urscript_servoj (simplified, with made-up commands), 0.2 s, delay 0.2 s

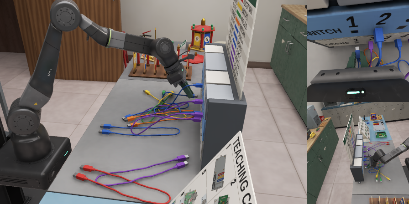R joints -25 35 71 -19 45 35, 702 174 72, 54 0 -84, 0 -100 0, 13. Torso joints 253. Base. Camera 699 -855 591, -13 87 -48, 99 14 0
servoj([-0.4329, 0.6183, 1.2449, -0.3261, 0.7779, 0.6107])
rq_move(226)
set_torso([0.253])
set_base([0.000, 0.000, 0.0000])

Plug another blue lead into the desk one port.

servoj([-0.4334, 0.6275, 1.2457, -0.3439, 0.7650, 0.6238])
rq_move(255)
set_base([0.000, 0.000, -0.0001])
